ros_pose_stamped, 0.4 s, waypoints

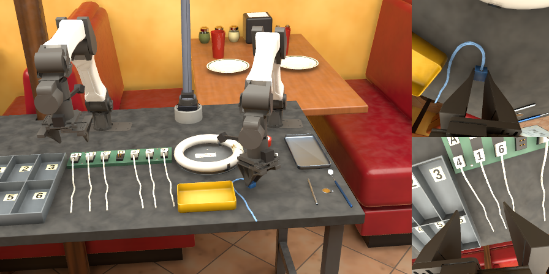R 399 -297 127, -4 2 -100, -3 100 2, 75. L 457 193 16, 13 8 -99, -58 81 -1, 19. Camera 1596 113 730, -89 -3 -45, -2 100 -3
right_pose: {position: {x: 0.3988, y: -0.2967, z: 0.1271}, orientation: {x: 0.013, y: -1.000, z: -0.011, w: 0.019}}
right_gripper: {position: 0.0750}
left_pose: {position: {x: 0.4568, y: 0.1934, z: 0.0155}, orientation: {x: -0.306, y: 0.949, z: 0.019, w: 0.073}}
left_gripper: {position: 0.0195}

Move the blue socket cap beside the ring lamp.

left_pose: {position: {x: 0.4619, y: 0.1885, z: 0.0455}, orientation: {x: -0.305, y: 0.949, z: 0.020, w: 0.071}}
left_gripper: {position: 0.0091}
